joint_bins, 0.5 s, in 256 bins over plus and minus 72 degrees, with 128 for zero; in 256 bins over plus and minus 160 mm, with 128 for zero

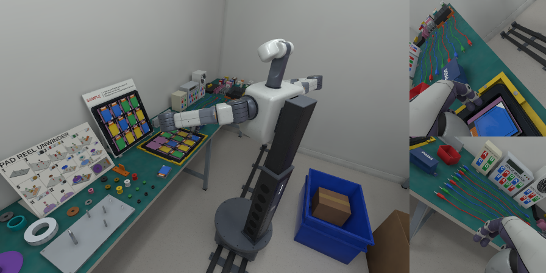R joints 44 93 -62 122 74 -38 15, 444 -380 171, 0 0 -100, 94 34 0, 64, tips 15 7 125, 24 86 126, 7 86 125, -10 40 66, -21 39 60. L joints 69 47 -98 98 83 -32 -21, 516 129 41, 3 0 -100, -39 92 -1, 66, tips 16 -5 124, 24 -86 125, 6 -86 125, -10 -41 61, -21 -40 56. Torso joints 749. Base. Camera -465 890 854, 62 -55 -55, -63 -77 6

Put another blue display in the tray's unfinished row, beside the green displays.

128 128 128 128 128 128 128 170 128 128 128 128 128 128 128 128 128 128 128 128 128 128 128 113 158 137 156 68 127 203 173 128 128 128 128 128 128 128 128 128 128 128 130 128 128 130 128 128 128 128
